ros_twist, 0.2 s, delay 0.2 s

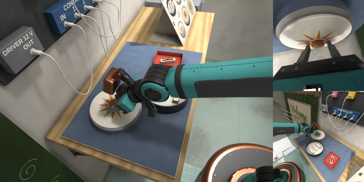R 696 -123 65, 71 -14 -69, 19 98 0, 58. Camera 508 247 580, 17 -64 -75, -98 -18 -7

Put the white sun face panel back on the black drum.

twist: {linear: {x: 0.003, y: -0.003, z: 0.000}, angular: {x: 0.00, y: 0.00, z: 0.00}}
gripper: {position: 0.005}
